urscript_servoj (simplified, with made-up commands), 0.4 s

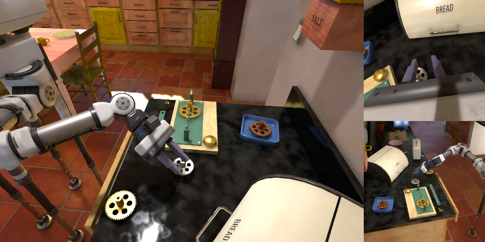R joints 68 99 -83 119 -130 69 73, 833 -95 95, 80 -17 -58, -21 -98 -1, 36. Torso joints 578. Base. Camera 943 -419 546, -23 72 -65, 95 31 0
servoj([1.1936, 1.7240, -1.4517, 2.0796, -2.2714, 1.2126, 1.2722])
rq_move(172)
set_torso([0.578])
set_base([0.000, 0.000, 0.0000])

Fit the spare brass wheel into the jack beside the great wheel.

servoj([1.4675, 1.7203, -1.4120, 2.2775, -2.2552, 1.2628, 1.3176])
set_base([0.000, 0.000, 0.0003])
